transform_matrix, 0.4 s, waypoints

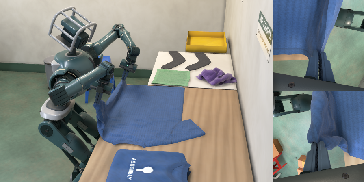R 241 -257 959, -32 1 -95, 95 0 -32, 3. L 277 230 871, -37 -1 -93, -93 0 37, 4. Base. Camera 756 -1795 1836, -17 87 -46, 98 18 -2
right matrix: -0.001 0.949 -0.315 0.241 1.000 0.003 0.006 -0.257 0.007 -0.315 -0.949 0.959; gripper: 0.003
left matrix: 0.005 -0.930 -0.367 0.277 -1.000 -0.001 -0.012 0.230 0.011 0.367 -0.930 0.871; gripper: 0.004
base: 0.000 0.000 0.000

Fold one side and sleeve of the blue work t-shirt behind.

right matrix: 0.000 0.943 -0.332 0.283 1.000 0.002 0.007 -0.262 0.007 -0.332 -0.943 0.956; gripper: 0.001
left matrix: 0.002 -0.913 -0.409 0.291 -1.000 0.003 -0.010 0.231 0.010 0.409 -0.913 0.872; gripper: 0.000
